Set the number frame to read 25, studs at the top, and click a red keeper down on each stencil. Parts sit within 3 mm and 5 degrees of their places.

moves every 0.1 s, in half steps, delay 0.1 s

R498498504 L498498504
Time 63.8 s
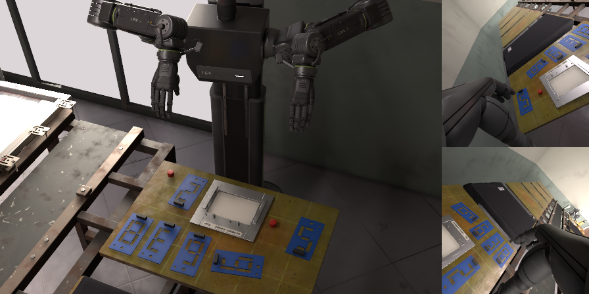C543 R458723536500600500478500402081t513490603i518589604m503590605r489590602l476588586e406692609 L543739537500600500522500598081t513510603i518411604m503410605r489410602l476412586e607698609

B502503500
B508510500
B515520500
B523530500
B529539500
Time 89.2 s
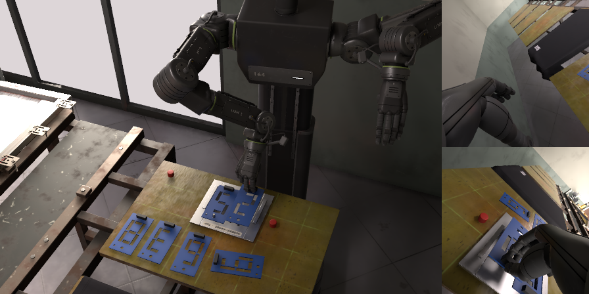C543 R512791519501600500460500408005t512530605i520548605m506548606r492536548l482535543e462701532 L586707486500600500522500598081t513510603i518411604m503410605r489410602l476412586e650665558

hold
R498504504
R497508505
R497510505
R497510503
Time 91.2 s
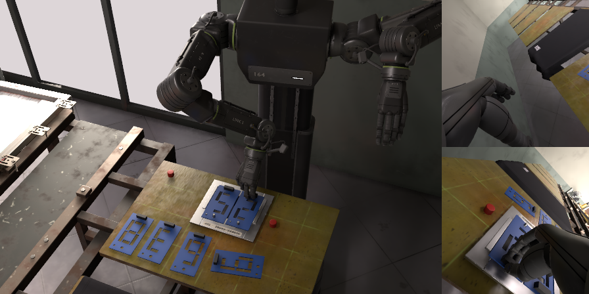C543 R513799519500600500460500408007t512529605i520548605m506548606r492537547l482535543e464708531 L586707486500600500522500598081t513510603i518411604m503410605r489410602l476412586e650665558

Rt500499500i501502500m500502500
Rt500498499i500503500m500503500
Rt500495499i500505500m500507500r500499501l500500501
Rt500495500i500506500m500508500r500498503l500500502
Ri500506500m500507500r500498506l500499503
R498486501t500496500i499507500m500508500r500500504l500499503
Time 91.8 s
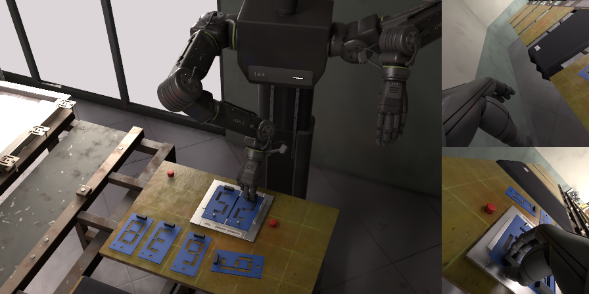C543 R513799519500600500460500408018t512524604i520554605m505555605r492535548l482535544e465708531 L586707486500600500522500598081t513510603i518411604m503410605r489410602l476412586e650665558

R498464501t500494500i499509500m500506500r500500502
R507442486500498500500i500505500m500502500r500500502l501498503
R522430461500492500500i500501500e503440503
R537438429500488500500i500498500l501499502
R549460403498484501500r500500502
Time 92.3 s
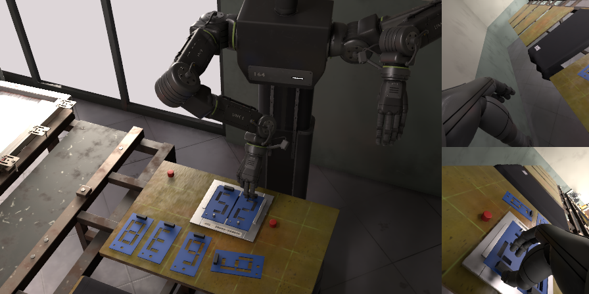C543 R514792517500600500462500408032t512518604i520563605m505562605r492534554l482533548e464703531 L586707486500600500522500598081t513510603i518411604m503410605r489410602l476412586e650665558

R554486397500482500500l500500501
R551508402500482500500
R542524420500486500500r500499500e528538490
R529532439499490498500e519552492
R519530460
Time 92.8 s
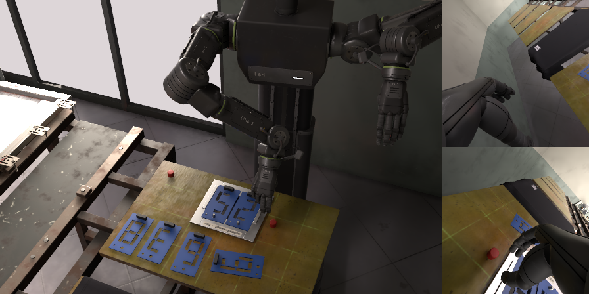C543 R524789498499600501472501404031t512518604i519561605m505561605r492534555l482532550e470701530 L587707486500600500522500598081t513510603i518411604m503410605r489410602l476412586e650665558

hold
hold
R500504500
hold
hold
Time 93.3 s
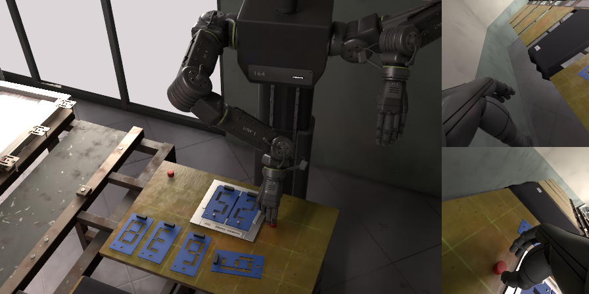C543 R526793493500600500474500403031t512518604i519561605m505561605r492533555l482532550e471706529 L586707486500600500522500598081t513510603i518411604m503410605r489410602l476412586e650665558

R500518503
R500536503e503538500
R498544504e497554503
R498540504t500503500i500498500m500498500e495552504
R497528503t500505500i500496500m500496500
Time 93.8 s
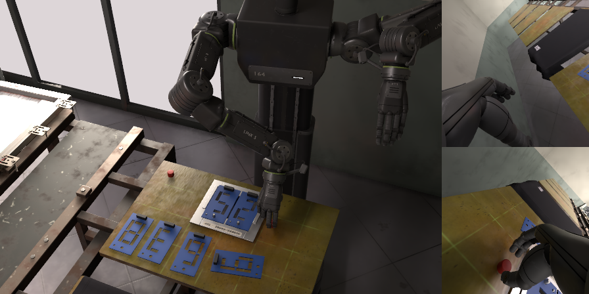C543 R527798493500600500474500403031t512518604i519561605m505561605r492533555l482532550e471711529 L586707486500600500522500598081t513510603i518411604m503410605r489410602l476412586e650665558

Rm500496500
Rt500504500i500496500m500496500
Rt500504500i500496500m500496500
R498500501t500504500m500496500
Rt500504500i500496500m500495500
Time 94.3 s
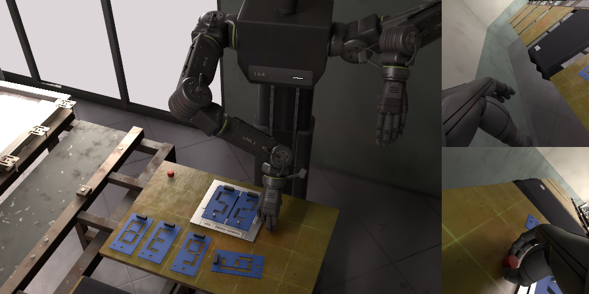C543 R526802493500600500474500403019t512524604i519555605m505556605r492533555l482532550e471715530 L586707486500600500522500598081t513510603i518411604m503410605r489410602l476412586e650665558

Rt500499500i500496500m500495500
Rt500502500i500501500m500499500
Rt501508498i500499500m500498499
Rt502515496i500497499m500497498r500500498l500500498
R498488504t502516495i499494498m499494497l501500498
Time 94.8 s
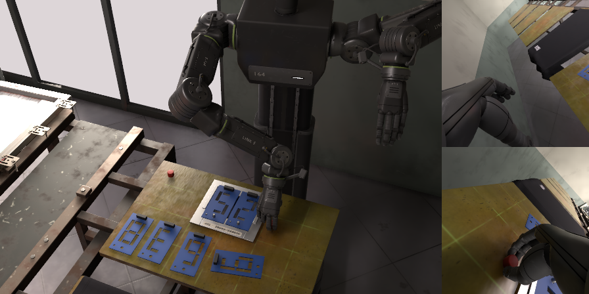C543 R526802493500600500474500403015t513526605i520554605m506553605r492533555l482532550e471715530 L586707486500600500522500598081t513510603i518411604m503410605r489410602l476412586e650665558

R497468503t501514495i499493497r500500497
R481448503t501514495i499491497m500492497l501501498
R453434503m500492497r500500498
R422438503t500509497i499494498m500494498r500500498l500500498e427444522
R395458502t501511497i498494499r500500498l500500498e414454531
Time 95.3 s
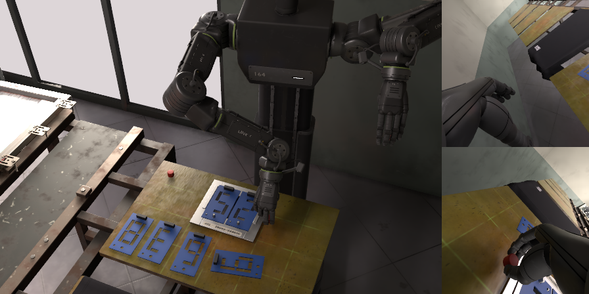C543 R523794493500600500474500403013t513527604i520553605m505552605r492533552l483533546e467711530 L587707486500600500522500598081t513510603i518411604m503410605r489410602l476412586e650665558

R386482502t501513496i498493498r500500498e415468535
R392504502t501515495i499492498m500493497r500500498l500501498e423488536
R418516502e447498527
R447528503r499501499e467520517
R473526502l500501499e479524510
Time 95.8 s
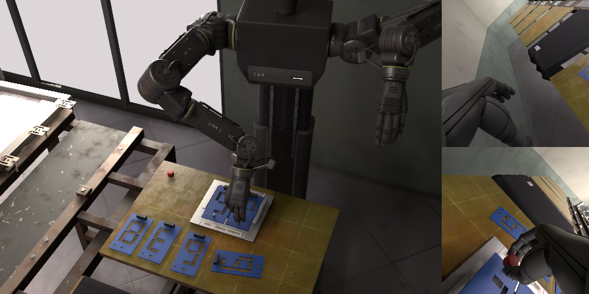C543 R503792492500600500474500403013t512527604i520553605m505552605r492533549l482534544e451705537 L586707486500600500522500598081t513510603i518411604m503410605r489410602l476412586e650666558

R487518503e490522506
R494508502r500501499
hold
hold
hold
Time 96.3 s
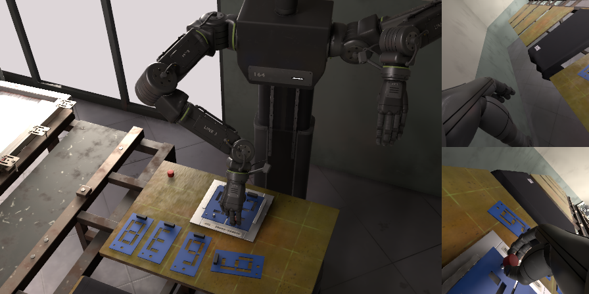C543 R501795492500600500474500403013t512527604i520553605m506552605r492535548l482535543e448708538 L586707486500600500522500598081t513510603i518411604m503410605r489410602l476412586e650666558

hold
R500502503
R501506504
R501508504
R501508504
R500510503
R498512504
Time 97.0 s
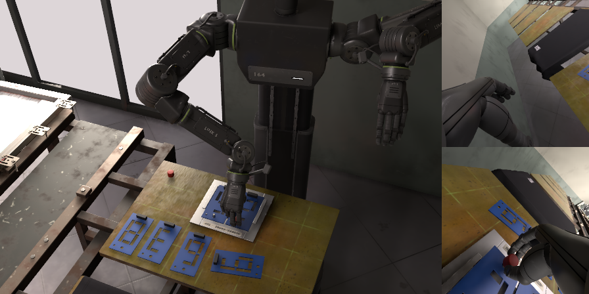C543 R501796493500600500474500403013t512527604i520553605m506552605r492535548l482535543e449709538 L586707486500600500522500598081t513510603i518411604m503410605r489410602l476412586e650666558

R498512504
R498512504
R500510503
R498508501
R498506501t502514495r500501499
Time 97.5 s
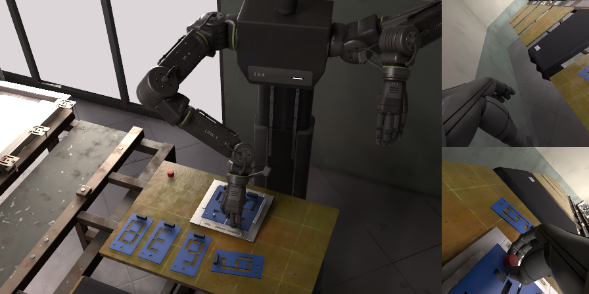C543 R501799493500600500474500403013t512527604i520553605m506552605r492535548l482535543e449711538 L586707486500600500522500598081t513510603i518411604m503410605r489410602l476412586e650666558

R498508501
hold
R498500501
hold
hold
hold
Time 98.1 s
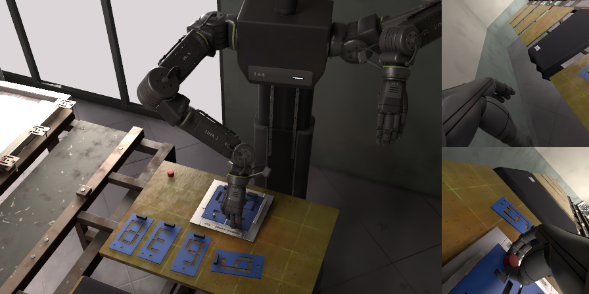C543 R501799493500600500474500403013t512527604i520552605m505552605r492536547l482535543e449711538 L586707486500600500522500598081t513510603i518411604m503410605r489410602l476412586e650666558

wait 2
R498498504t502513496i499494498m500495498
Rt501505499i499497499m500498499
Rt500499500i500501500m500501500
R500494503i500501500
R498474504t500498500i500501500m500501500
R494452508t500498500i500502500m500502500
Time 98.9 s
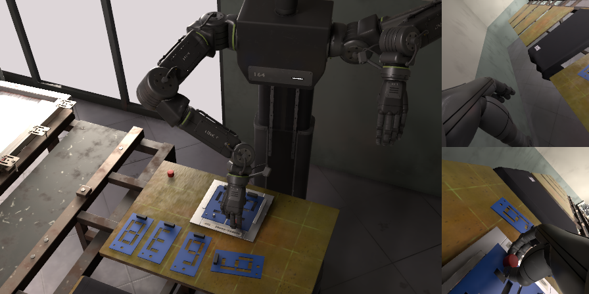C543 R501799493500600500474500403017t512525604i520554605m506554605r492536547l482535543e449711538 L586707486500600500522500598081t513510603i518411604m503410605r489410602l476412586e650666558

R475434526498494501500t500496500i500504500m500504500
R452434551500484500500t500494500i500506500m500506500r500498502l500498502
R427452575500474500500r500499505l500499504e397472582
R410472592500464500500r500499504l500499503e372506618
R402488601500460500500l500500502e364532649
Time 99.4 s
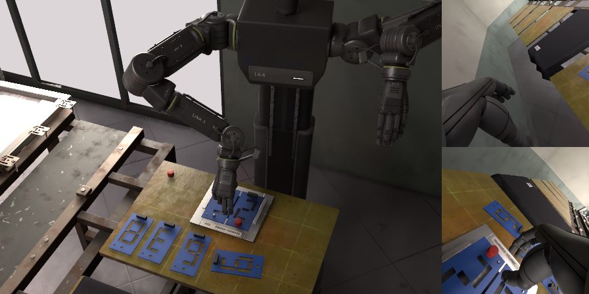C543 R494788500500600500483500402029t512518604i520561605m506560605r492534550l482533546e439704544 L587707486500600500522500598081t513510603i518411604m503410605r489410602l476412586e650666558

R399496606500456500500m500501500r500500503l500500503e373546678
R397500608500456500500e391542697
R397500608500454500500r500500503e413528710
R399500606500454500500l500500501e439518713
R399500606500456500500e465508710
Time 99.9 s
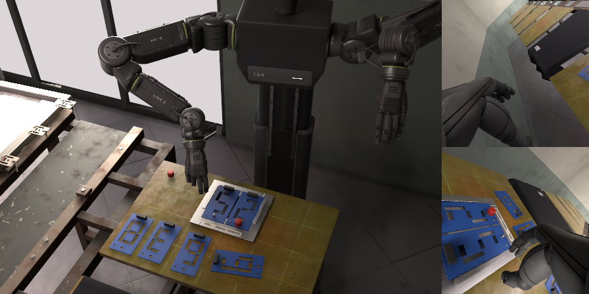C543 R473787521500600500513500401031t512518604i520561605m506561605r492534554l482533549e415711578 L586707486500600500522500598081t513510603i518411604m503410605r489410602l476412586e650666558

R402502604500458500500r500500501e487502699
R406506600500460500500l501500501
R416514587500464500500
R428522573499472498500
R444530555499482498500
